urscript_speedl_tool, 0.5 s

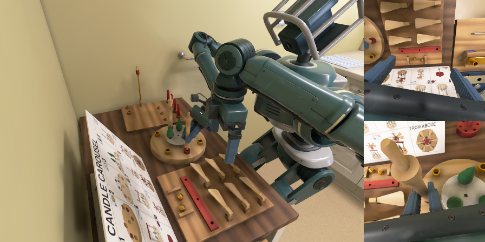R 28 483 611, -61 69 -38, -53 0 85, 15. L 105 325 399, 0 100 0, 15 -1 -99, 110. Base. Camera 1388, 1 55 83, 100 -2 0

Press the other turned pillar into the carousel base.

speedl(in_tool([-0.014, 0.000, 0.013, 0.00, 0.00, 0.00]), a=5) # right
rq_move(255) # right
speedl(in_tool([0.000, 0.000, 0.000, 0.00, 0.00, 0.00]), a=5) # left
rq_move(0) # left
set_base([0.000, 0.000, 0.000])
